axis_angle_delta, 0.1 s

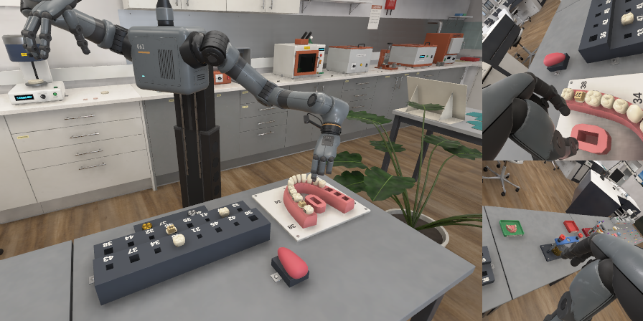R 535 67 513, 0 0 -100, 100 0 0, 96, tips 17 -13 122, 29 106 123, 6 107 125, -18 107 121. L 179 670 129, -3 1 -100, -100 -6 3, 19, tips 17 -22 123, 26 -71 125, 6 -43 74, -13 -40 66. Base. Camera 1012 770 571, -82 -37 -44, -42 91 1

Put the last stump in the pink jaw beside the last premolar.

right position: 0.1 0.0 0.0
left position: 5.1 -1.8 0.0; rotation: -0.02 -0.04 1.00 5.5; gripper: 1.8; thumb: 0.0 0.0 0.0; index: 0.0 0.0 0.0; middle: 0.0 0.0 0.0; ring: 0.0 0.0 0.0
base: 0.0 0.0 0.0
